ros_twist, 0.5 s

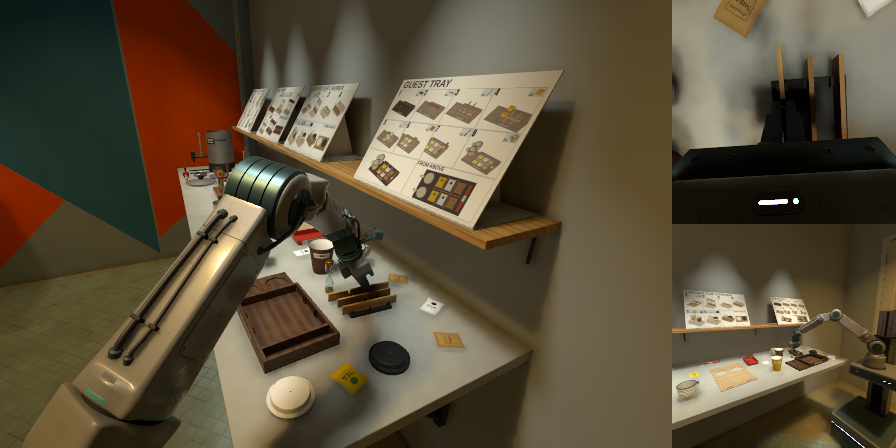R 441 -570 775, -2 -41 -91, -100 8 -1, 4. Base. Camera -189 -152 1264, 83 -42 -37, -45 -90 2

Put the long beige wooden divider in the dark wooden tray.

twist: {linear: {x: 0.001, y: 0.001, z: 0.041}, angular: {x: 0.00, y: 0.00, z: 0.00}}
gripper: {position: 0.000}
cmd_vel: {linear: {x: 0.000, y: 0.000}, angular: {z: 0.000}}
